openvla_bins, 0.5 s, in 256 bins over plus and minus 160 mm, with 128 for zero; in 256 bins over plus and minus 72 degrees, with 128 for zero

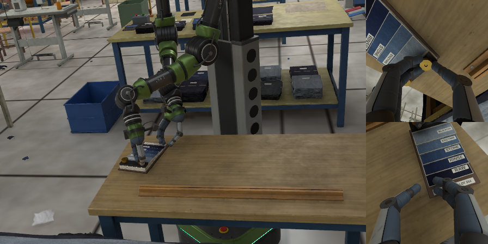R -64 77 1651, -28 95 -12, -82 -17 55, 24, tips 0 -21 145, 12 20 147, -12 20 147. L -153 138 1512, 11 87 47, 32 42 -85, 15, tips 0 17 145, 12 -16 146, -12 -15 146. Base. Camera 1670, -12 -89 -44

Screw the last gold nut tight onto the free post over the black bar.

128 128 128 128 128 128 54 128 128 128 128 128 128 128 128 128 127 128 129 136 190 158 1 128 128 128 128 128 128 128 128 128 128 128 128
